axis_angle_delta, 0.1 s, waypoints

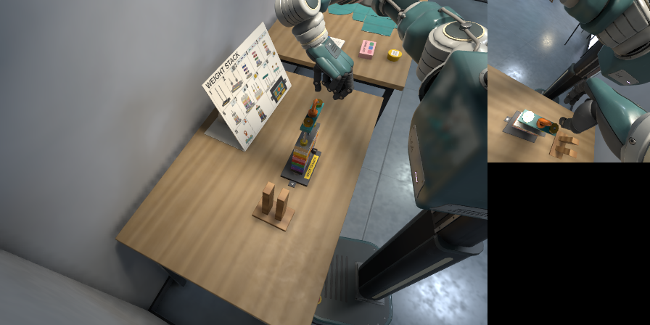R 262 -215 375, 0 0 -100, -96 29 0, 32, tips 13 20 125, 21 65 126, 4 69 125, -9 40 63, -21 38 54. Base. Camera 338 371 868, 15 -55 -82, -98 -21 -4

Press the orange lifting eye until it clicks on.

position: -3.7 3.1 2.2; rotation: -0.03 1.00 0.01 0.3; gripper: 3.5; thumb: 0.0 -0.1 0.0; index: 0.0 0.3 -0.1; middle: 0.0 0.5 0.1; ring: 0.0 0.0 0.0; little: 0.0 0.0 0.0
base: 0.0 0.0 0.0
